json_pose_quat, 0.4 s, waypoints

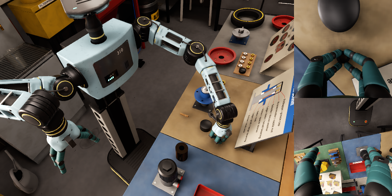R 318 -354 394, 0 0 -100, 0 100 0, 112, tips 19 -66 131, 19 66 131, -19 66 131, -19 -66 131. L 575 167 17, 0 0 -100, 33 94 0, 3, tips 19 9 129, 19 -10 129, -19 -10 129, -19 11 130. Base. Camera 736 -374 951, -51 42 -75, 74 66 -13
{"right": {"position": [0.318, -0.354, 0.394], "rotation": [0.001, 0.000, -1.000, -0.001], "gripper": 0.112, "thumb": [0.019, -0.066, 0.131], "index": [0.019, 0.066, 0.131], "middle": [-0.019, 0.066, 0.131], "ring": [-0.019, -0.066, 0.131]}, "left": {"position": [0.575, 0.167, 0.017], "rotation": [0.000, -0.169, -0.986, 0.000], "gripper": 0.003, "thumb": [0.019, 0.009, 0.129], "index": [0.019, -0.010, 0.129], "middle": [-0.019, -0.010, 0.129], "ring": [-0.019, 0.011, 0.130]}, "base": [0.000, 0.000, 0.000]}

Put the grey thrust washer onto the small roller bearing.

{"right": {"position": [0.318, -0.353, 0.394]}, "left": {"position": [0.493, 0.240, 0.125], "rotation": [-0.001, -0.127, -0.992, -0.001], "gripper": 0.000, "thumb": [0.019, 0.002, 0.126], "index": [0.019, 0.004, 0.123], "middle": [-0.019, 0.005, 0.123], "ring": [-0.019, -0.004, 0.123]}}
